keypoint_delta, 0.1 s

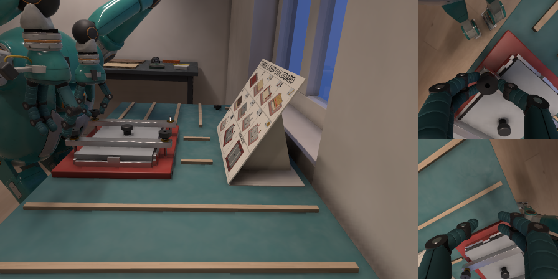R -294 194 533, 0 100 -1, -92 0 39, 32, tips 0 -25 145, 12 24 146, -12 24 146. L -359 261 888, 0 100 0, 79 0 62, 25, tips 0 22 145, 12 -21 146, -12 -21 146. Base. Camera 1178, 1 36 93, 100 -4 0

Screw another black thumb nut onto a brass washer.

R500500500505500498496500502t500501500i500500500m500500500 L501504500488500490511500509t500477490i500518493m500520492
